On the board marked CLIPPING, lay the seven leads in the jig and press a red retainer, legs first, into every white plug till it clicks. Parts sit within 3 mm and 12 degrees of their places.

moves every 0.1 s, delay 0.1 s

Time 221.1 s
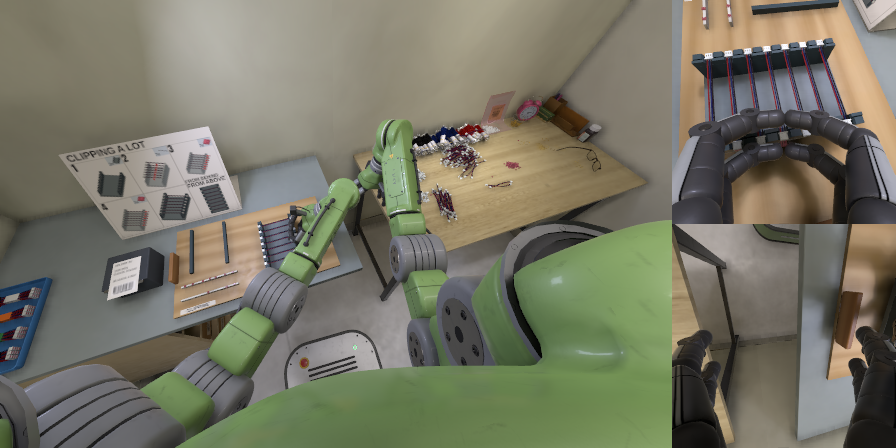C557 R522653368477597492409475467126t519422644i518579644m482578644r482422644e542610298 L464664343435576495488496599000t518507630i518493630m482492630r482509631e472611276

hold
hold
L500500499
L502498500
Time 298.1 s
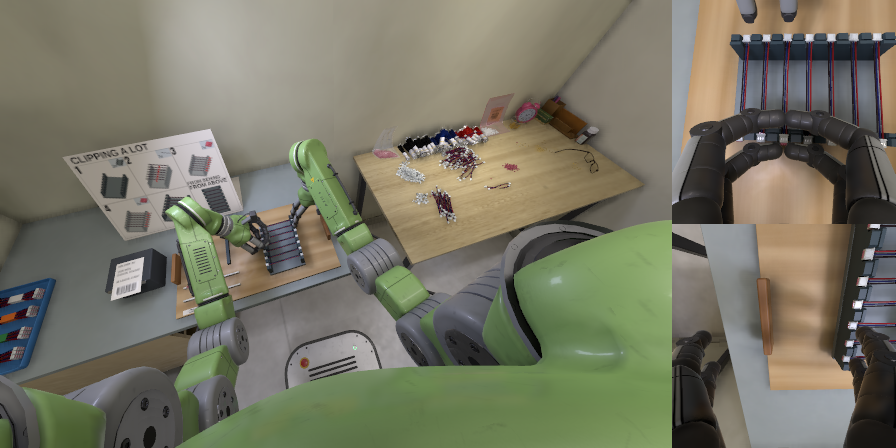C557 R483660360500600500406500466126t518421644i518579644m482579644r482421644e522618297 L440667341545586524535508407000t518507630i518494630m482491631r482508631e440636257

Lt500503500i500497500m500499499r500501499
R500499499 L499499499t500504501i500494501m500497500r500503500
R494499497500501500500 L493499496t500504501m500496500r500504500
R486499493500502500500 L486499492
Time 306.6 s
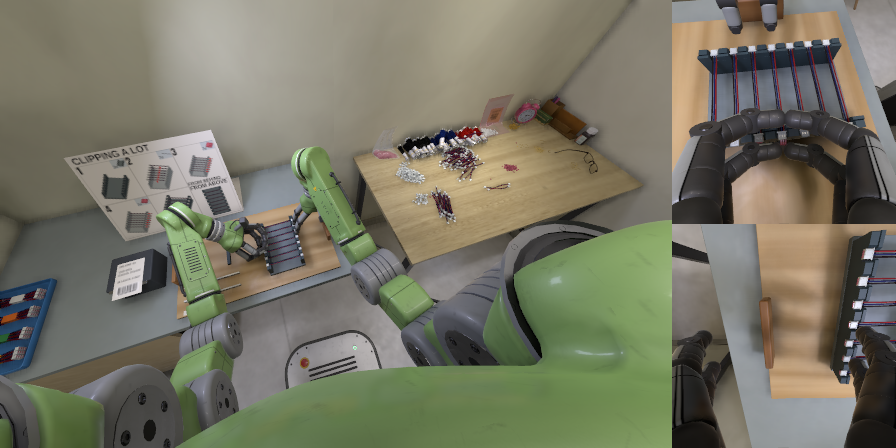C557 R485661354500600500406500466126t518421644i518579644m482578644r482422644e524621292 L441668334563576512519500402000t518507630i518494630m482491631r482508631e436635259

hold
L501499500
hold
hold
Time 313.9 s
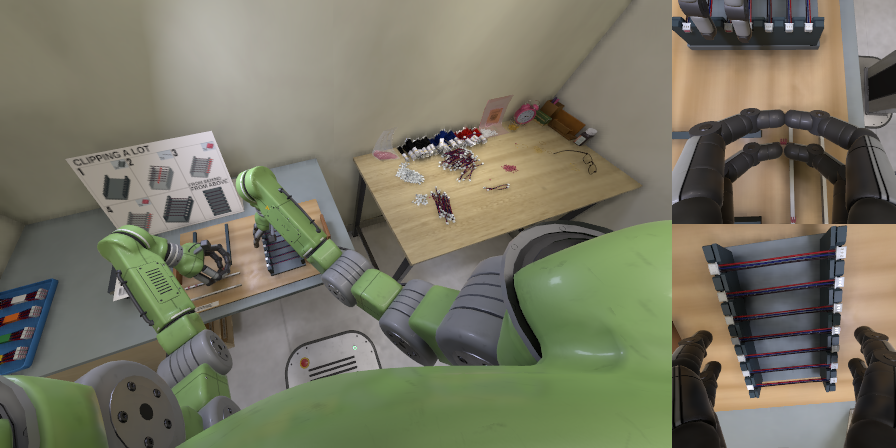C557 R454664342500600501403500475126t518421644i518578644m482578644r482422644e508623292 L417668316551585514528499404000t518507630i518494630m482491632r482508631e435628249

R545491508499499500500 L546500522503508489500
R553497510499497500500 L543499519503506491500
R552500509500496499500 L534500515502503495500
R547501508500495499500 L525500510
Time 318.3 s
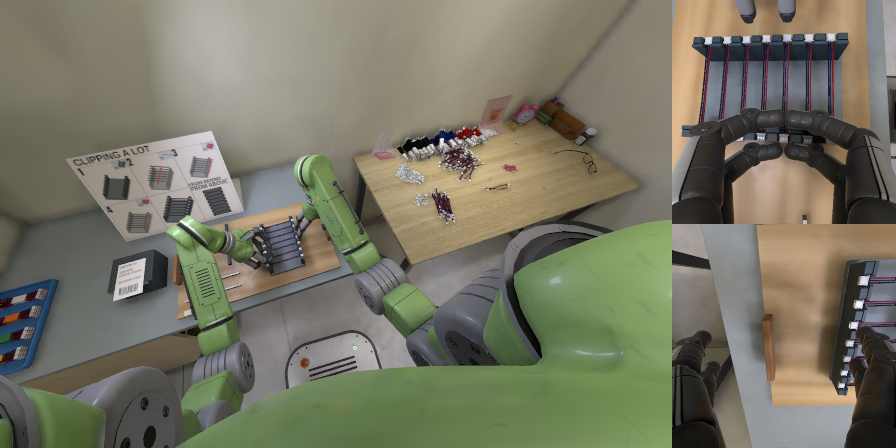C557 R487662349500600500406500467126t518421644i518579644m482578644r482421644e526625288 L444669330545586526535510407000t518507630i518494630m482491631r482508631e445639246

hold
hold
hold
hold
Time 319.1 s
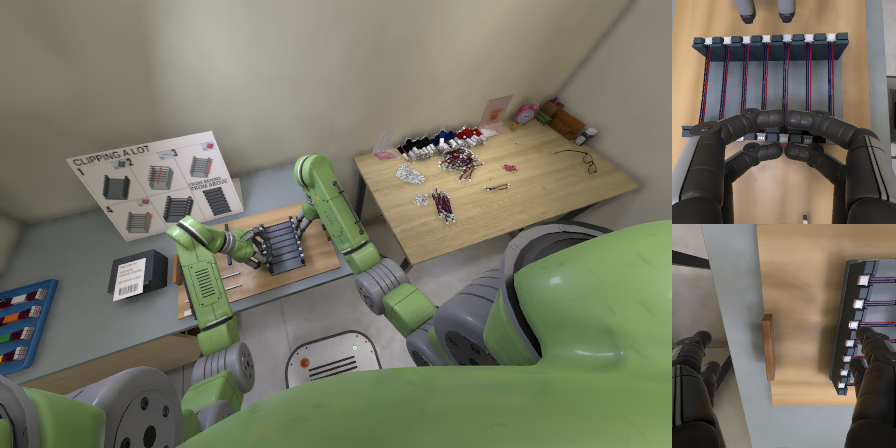C557 R487662349500600500406500467126t518421644i518579644m482578644r482421644e526625288 L444669329545586526534510407000t518507630i518494630m482491631r482509631e445639246

Lm500503498r500497498
L501500499t500501500i500499500m500501498r500499498
Lt500504500i500496500m500498499r500502499
R499499499 L499500499t500505501i500494501m500496500r500504500
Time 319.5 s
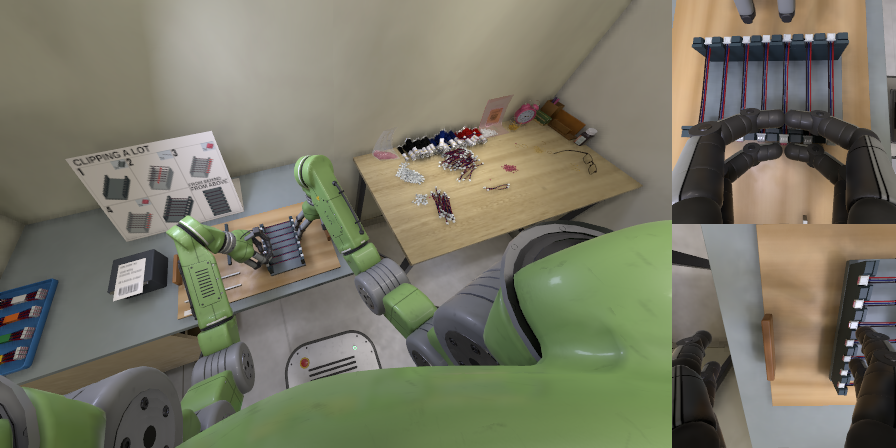C557 R487662349500600500406500467126t518421644i518579644m482578644r482421644e526625288 L444669329545586526534510407000t518508630i518493630m482491631r482509631e445639246

R494499496500501500500 L493499497
R486500493 L486498494
R476499490500503500500 L476499489m500499500
R467499487500504500500 L468500485
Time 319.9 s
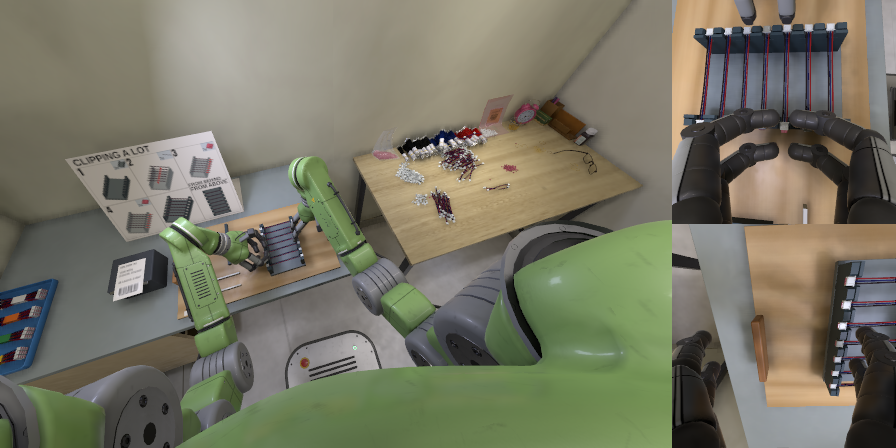C557 R482662347500600500405500468126t518421644i518579644m482578644r482421644e525625288 L439669328545586526534510407008t518512631i518488631m482488631r482512631e444639245

R459500483500504500500 L461502481499500501500
R455500481500504501500 L456504478498500501500
R455500482500503501500 L455505477497500500500
R460502484500502501500 L455505477496500500500
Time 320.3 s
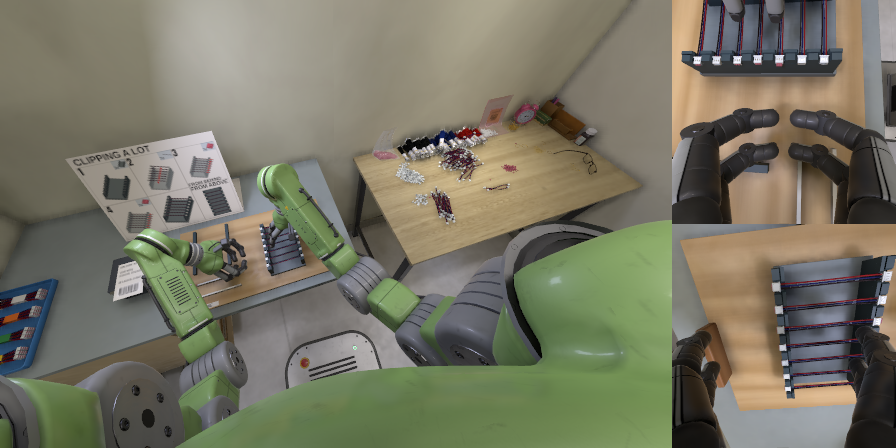C557 R464662340501600500403501474126t518421644i518579644m482578644r482421644e517625288 L422670319545586525534509407008t518512631i518488631m482488631r482512631e441637245

R474510489 L455505476496501500500
R489517494 L456505477496501501500
R498515497 L460505479496500501500
R502509499 L467505482496500501500
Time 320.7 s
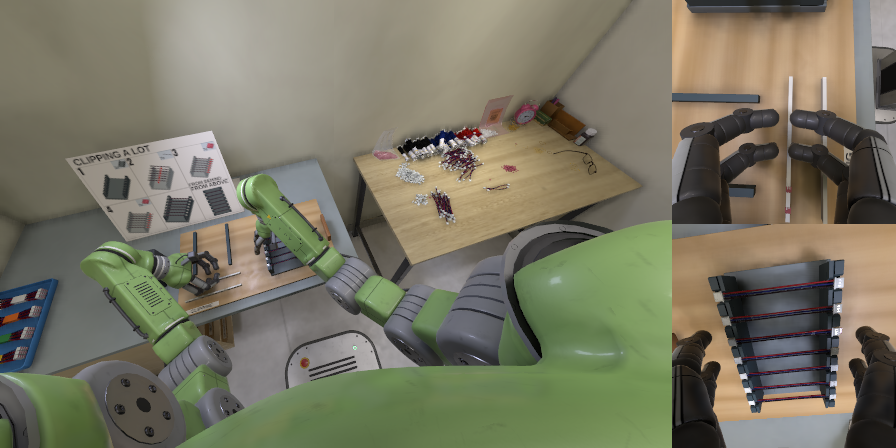C557 R455667336501600500403501475126t518421644i518579644m482578644r482421644e511626288 L403673309545587520534504406008t518512631i518488631m482488631r482512631e434632247

R502504500 L475506486496501501500
L483505491
L492503496
hold
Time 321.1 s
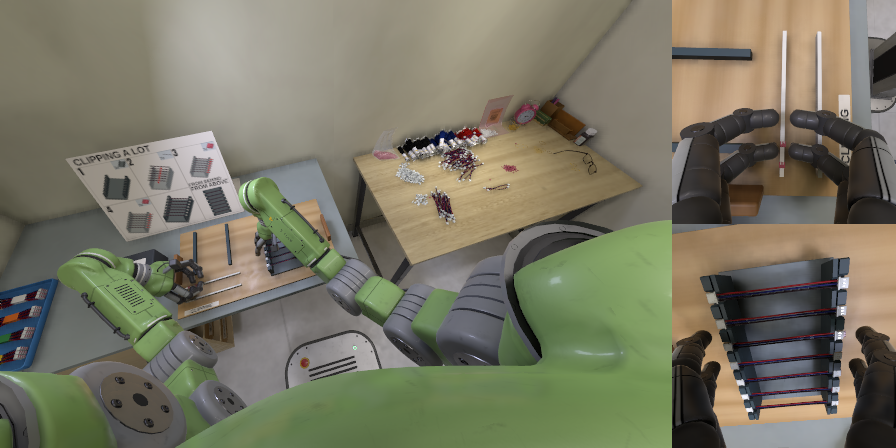C557 R454669336500600500403500475126t518421644i518579644m482578644r482421644e511628288 L393675304546588517533501406008t518512631i518488631m482488631r482512631e427628249

R502499499
hold
Rt500506503i500497502m500499501r500503502 L501499499
Rt500511503i500491503m500493503r500508503 L501501499
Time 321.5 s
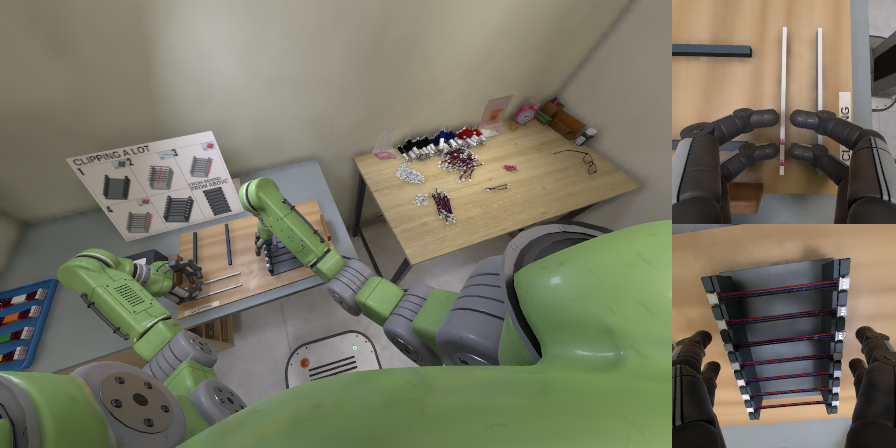C557 R455669336500600500403500475126t518421644i518579644m482578644r482421644e511628288 L393675304545588516533501406008t518512631i518488631m482488631r482512631e427628249

Rt500514502i500487502m500489503r500512502 L501503500
Rt500508500i500488501m500489502r500512501 L500503500
Rt500502500i500496500r500505500 L500502500
Rt500489498i500501500m500501500r500505500 L501501500
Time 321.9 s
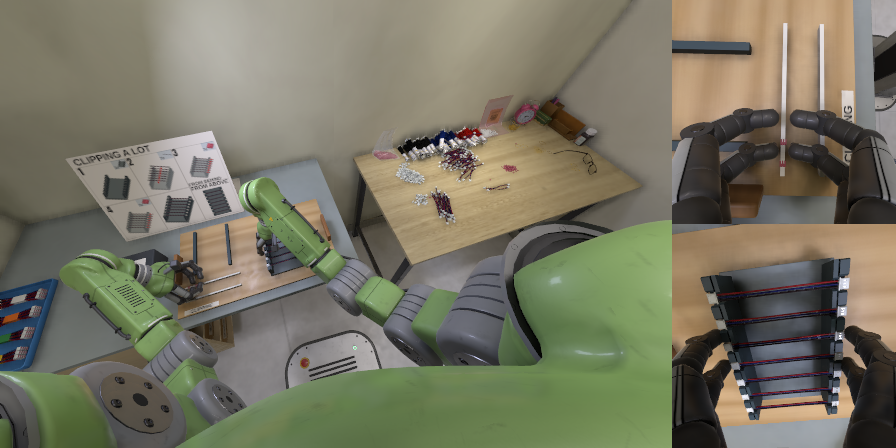C557 R455669336500600500403500475119t518433646i518568646m482568647r482434646e511628288 L392677304545588516533500406008t518512631i518488631m482488631r482512631e427629249

Rt500506503i500485503m500486503r500514503 L501500500500501500500
Rt500519504i500468503m500469504r500530503 L501499499
Rt500531505i500454501m500456502r500543501 L501499499500500500500
Rr500543501
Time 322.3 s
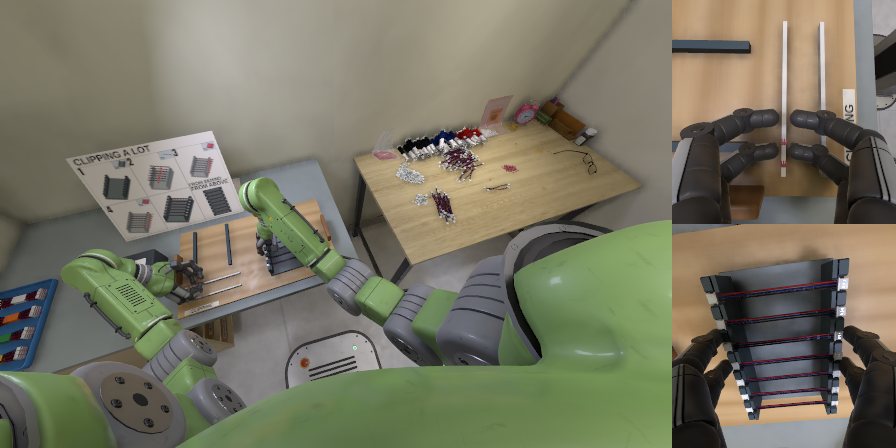C557 R455669336500600500403500475116t518434648i518565647m482566647r482436647e511628288 L392677304545588516532500405008t518512631i518488631m482488631r482512631e427629249

Ri500459501m500458501r500543500
hold
hold
Rt500519503i500469502m500468503r500533502 Lt500497500i500503500m500503500r500497500
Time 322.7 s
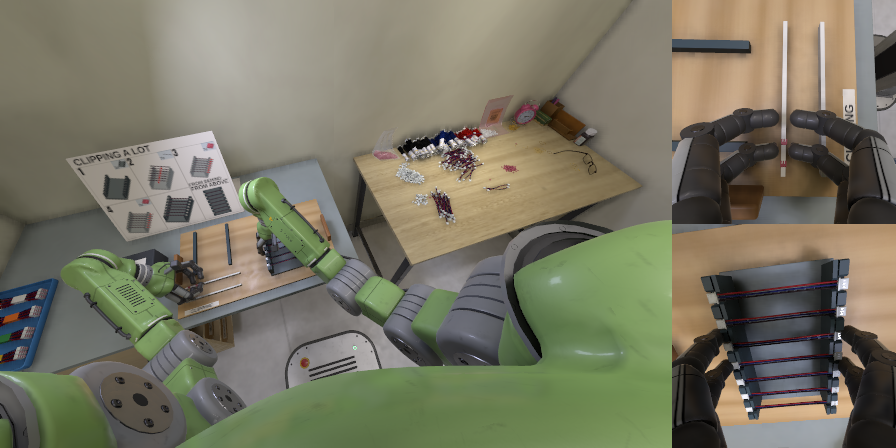C557 R455669336500600500403500475114t518434648i518564647m482565647r482436647e511628288 L392677304545588516533500405008t518512631i518488631m482488631r482512631e427629249

Rt500506501i500490502m500489502r500511502 Lt500494500i500505500m500505500r500495500
Rt500499500i500501500m500501500r500499500 Li500505500m500505500r500495500
Rt500499500i500501500m500501500r500499500 L502497499t500496500i500505500m500505500r500495500
Rt500498500i500501500m500501500r500498500 L502491499t500500499i500501499m500502499r500498499
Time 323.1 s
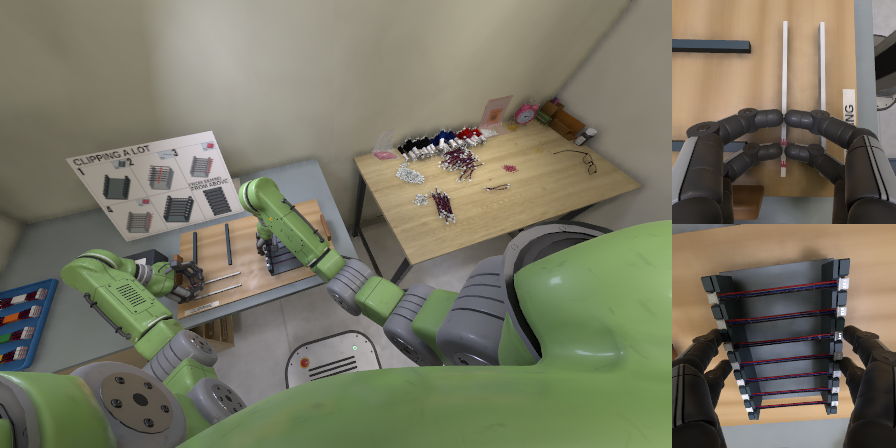C557 R455669336500600500403500475118t518432648i518566647m482568647r482434647e511628288 L392677304545588516533500405000t518507631i518492631m482491631r482509631e427629249

Rt500498501i500501501m500501501 L504485500t500499498i500504497m500505497r500495497
Rt500495500i500506501m500505501r500493501 L512480504t500497496i500506495m500508494r500492494
R501498499t500491497i500511498m500510497r500489498 L524478507t500496497i500507496m500509494r500491494
R501491499t500493496i500509497m500508497 L537485512500502498500t500499500i500501499m500503497r500496497
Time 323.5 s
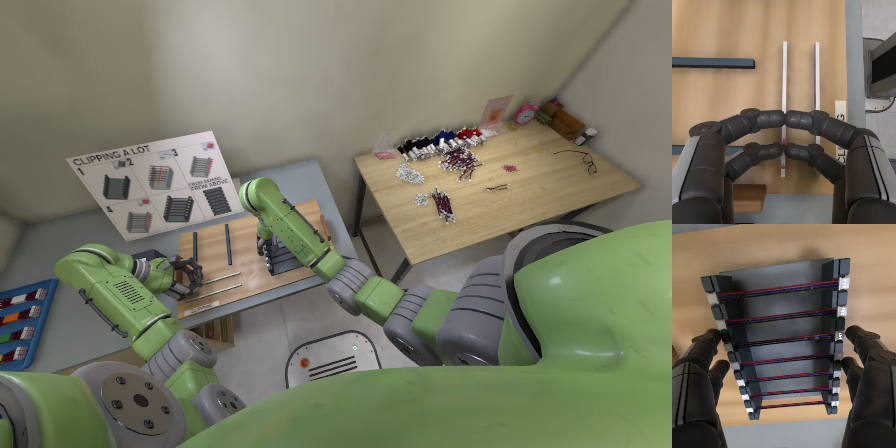C557 R455669336500600500403500475126t518428648i518572647m482572647r482428647e511628288 L396671306545588516533500406000t518506629i518494629m482491631r482508631e428626249

R504483500 L546495515500503496500t500500501i500501500
R517481503 L549499516501505494500
R532485506t500499499r500499499 L549500517502507492500m500504498r500497498
R545492508500499500500 L549500517503507490500
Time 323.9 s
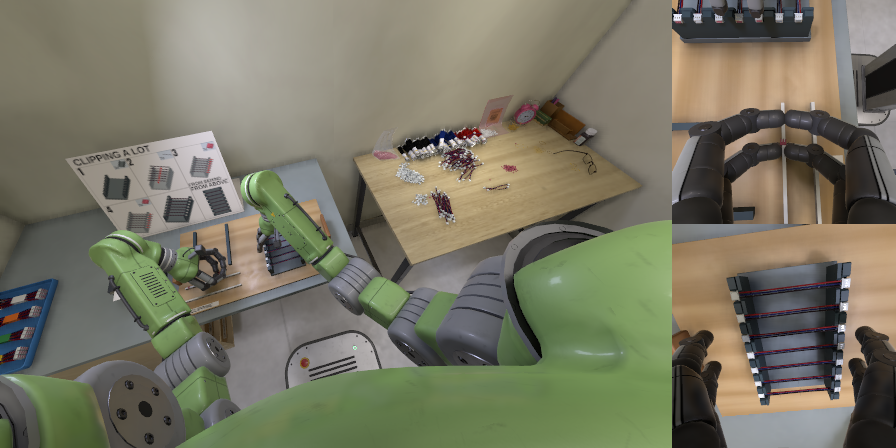C557 R459663337500600500403500475126t518422644i518578644m482578644r482422645e512626288 L415668312551585514527499404000t518507630i518493630m482491631r482508631e435626248

R553497510500497499500 L549500516503507490500t500499499
R553500510500496499500 L546500515502506492500
R547501508500495499500 L541500514502504495500
R536500506500495499500 L531501510
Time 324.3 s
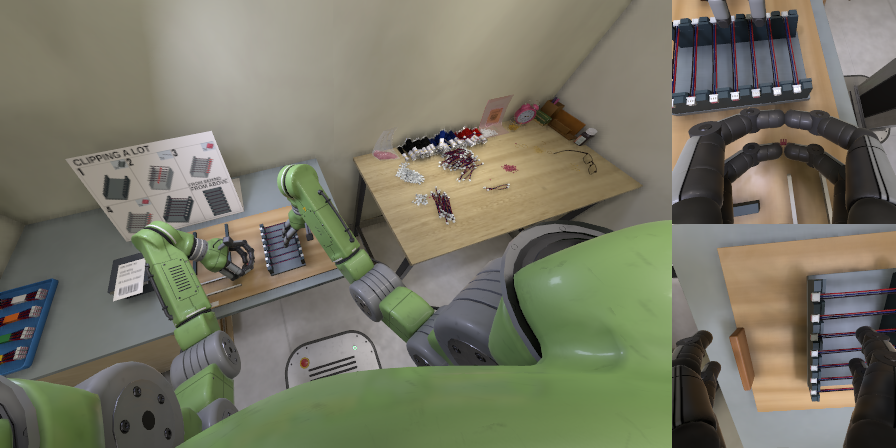C557 R480662342499600500404500471126t518422644i518579644m482578644r482422644e524626285 L435668320562578510518499402000t518507630i518493630m482491631r482508631e438631250

R525500504500496499500 L522501507501500498500
R513500502 L514500504
L508500502
L503500501
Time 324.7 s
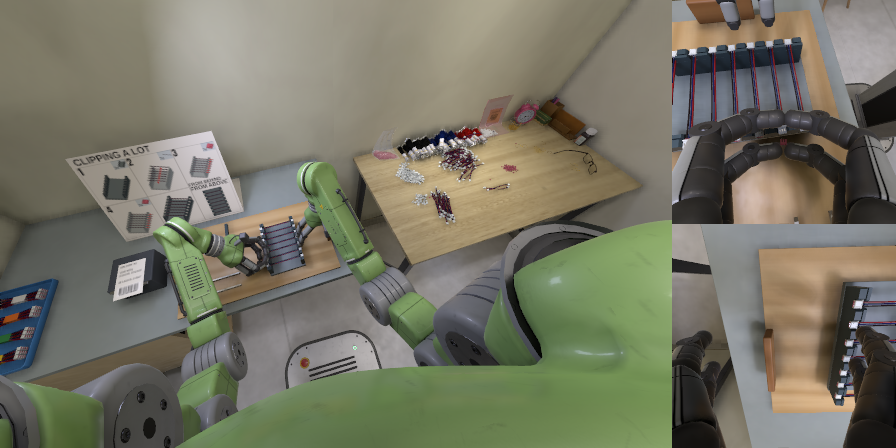C557 R489662343500600500406500466126t518422644i518579644m482578644r482422644e529626283 L444669323563577511517500401000t518507630i518493630m482491631r482508631e440636250

hold
hold
hold
L501499498498501499500
L502499498496501499500
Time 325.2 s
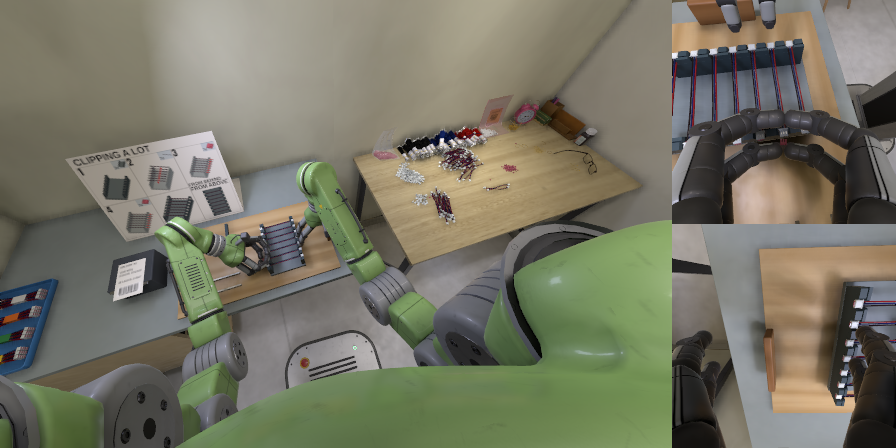C557 R489662343500600500406500466126t518422644i518579644m482578644r482422644e529626283 L444669323564576511517500401000t518507630i518493630m482491631r482508631e441636250

L502500500497501499500
L502500501
L502499500
hold
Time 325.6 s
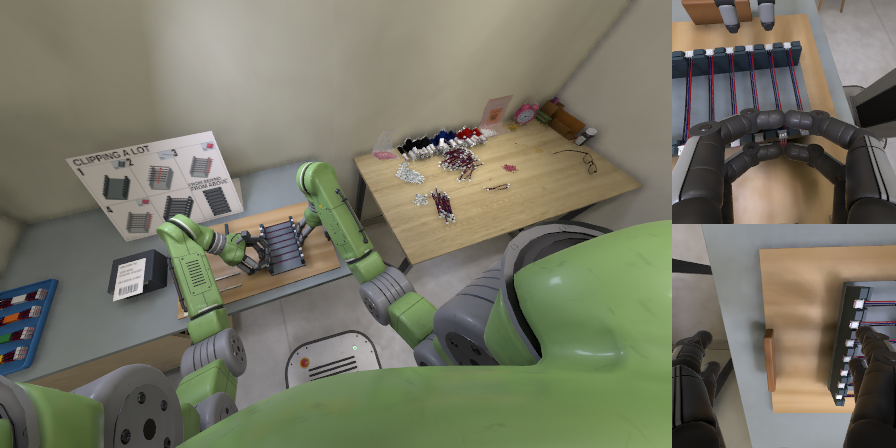C557 R489662343500600500406500466126t518422644i518579644m482578644r482422644e529626283 L445669323565576507516496401000t518507630i518493630m482491631r482508631e440635251

L501499499
L501500500
hold
hold
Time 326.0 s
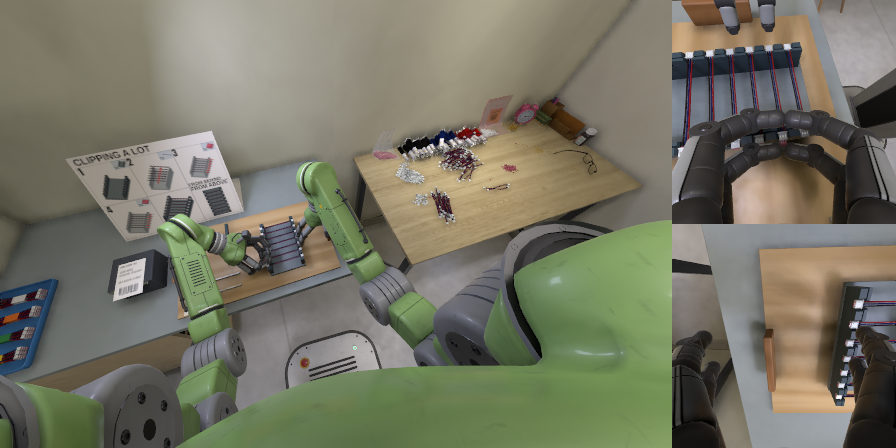C557 R489662343500600500406500466126t518422644i518579644m482578644r482422644e529626283 L445669323565576507516496401000t518507630i518493630m482491631r482508631e440635252

L500499500
hold
hold
hold
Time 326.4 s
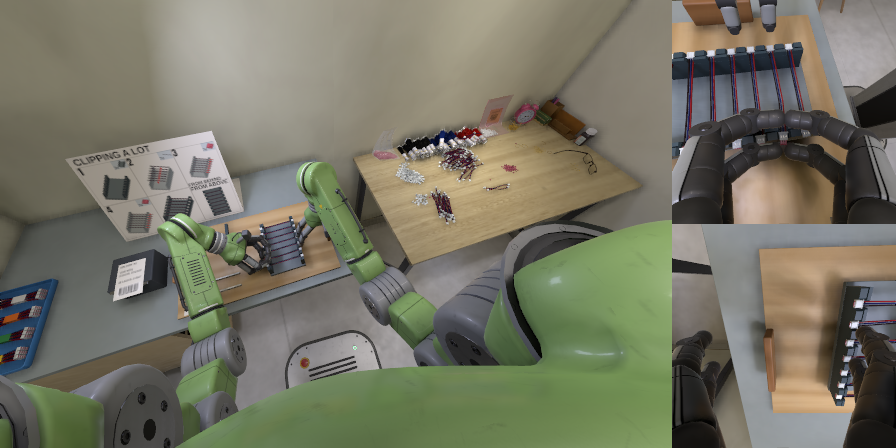C557 R489662343500600500406500466126t518422644i518579644m482578644r482422644e529626283 L445669323565576507516496401000t518507630i518493630m482491631r482509631e440635252

L502499500499495505500
L503500500497491510500
L504500500497489511500
L504500500498490511500
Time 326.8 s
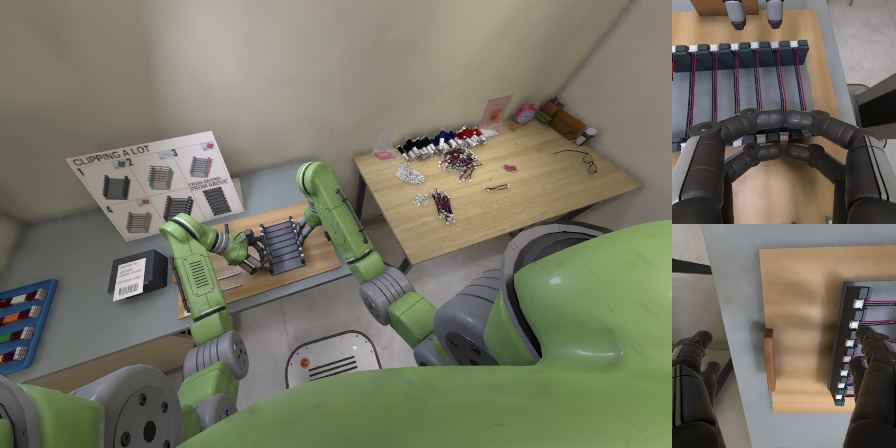C557 R489662343500600500406501466126t518422644i518579644m482578644r482422644e529626283 L445669324559580510523495403000t518507630i518493630m482492631r482509631e442636250

L502499500499494507500
hold
hold
L501500499500500500500
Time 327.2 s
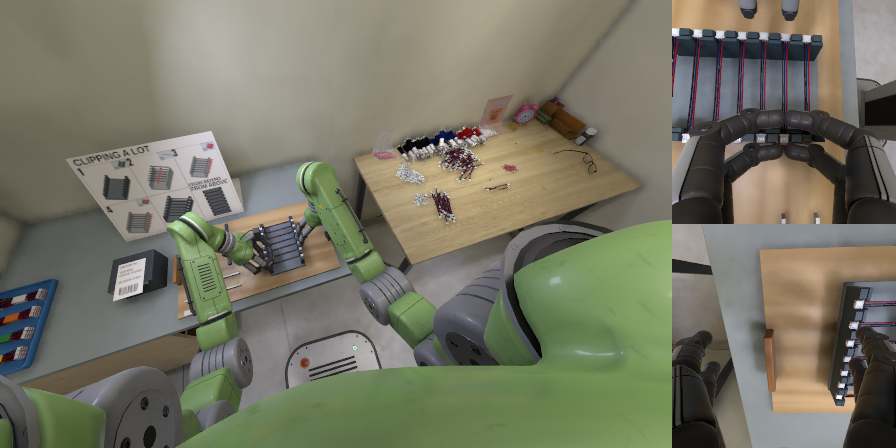C557 R489662344500600500406500466126t518422644i518579644m482578644r482422644e529626283 L446669324549586513532496405000t518507630i518493630m482492631r482509631e444637248

hold
hold
hold
hold
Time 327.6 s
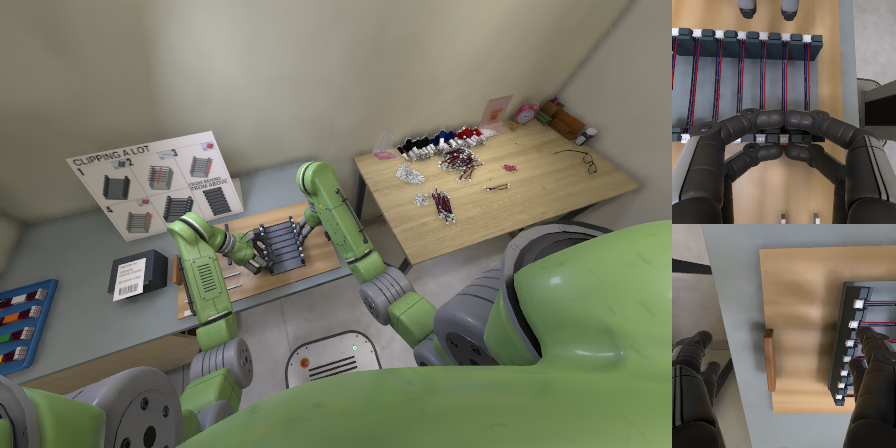C557 R489662343500600500406500466126t518422644i518579644m482578644r482422644e529626283 L446669324549586513532496405000t518507630i518493630m482492631r482509631e444637248

hold
Lt500500499i500501499m500503498r500497498
Lt500502500i500498500m500500499r500499499
Lt500504501i500495501m500497500r500502500
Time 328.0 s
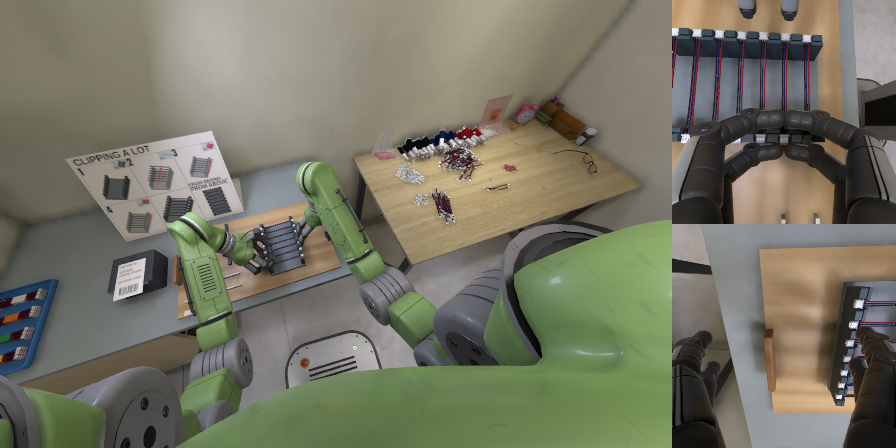C557 R489662343500600500406500466126t518422644i518579644m482578644r482422644e529626283 L446669324549586513532496405000t518507630i518493630m482492631r482509631e444637248

R500500499 L499499499t500505501i500495501m500496500r500504500
R494500497500501500500 L493499497
R486499493500502500500 L484499494i500498500r500502500
R475499489500503500500 L472499489
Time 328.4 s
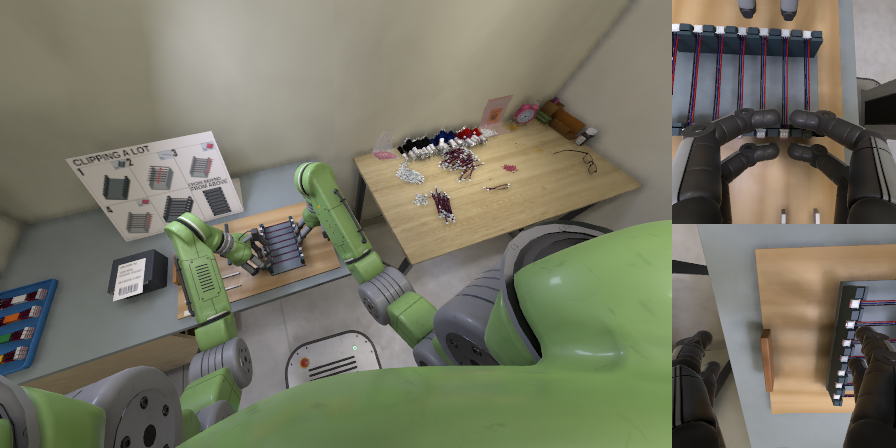C557 R487662343500600500405500467126t518422644i518579644m482578644r482422644e528626283 L443669323549586513532496405008t518512631i518489631m482488630r482512631e443637248

R466499486500503500500 L463500486
R459500484500504500500 L456502483500500501500
R455500482500504501500 L451504481499500503500
R455500482500503501500 L450505481499500505500
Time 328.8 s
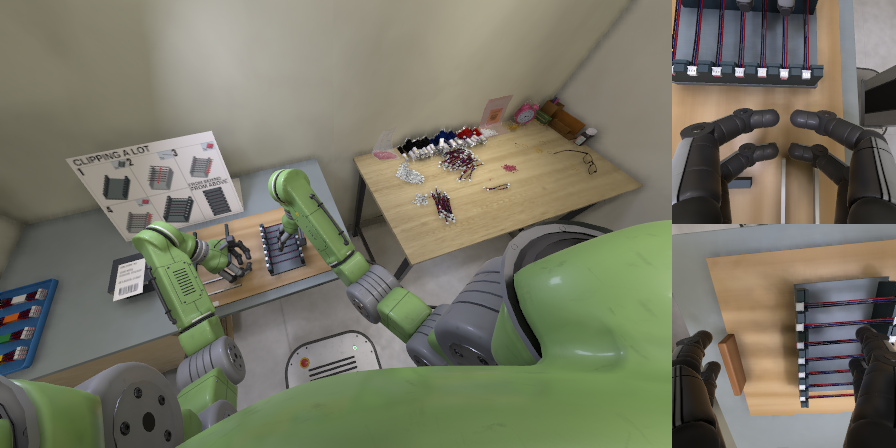C557 R471662337501600500404501473126t518422644i518579644m482578644r482422644e522626284 L427670317549586513533496406008t518513631i518488630m482488631r482512631e440634247

R460502483500502501500 L450505481499500506500
R474510489 L450504481499500507500
R489517494 L451504481499500507500
R498515498 L455505482499500507500
